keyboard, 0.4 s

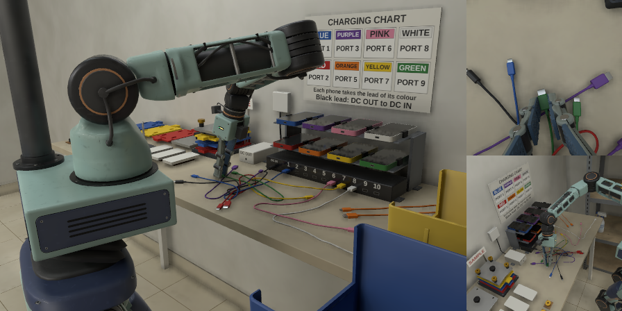R -49 391 1168, -23 96 18, 59 -1 81, 15. Base. Camera 417, -1 28 96, 100 3 0

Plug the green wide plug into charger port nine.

> d1 r12 x15
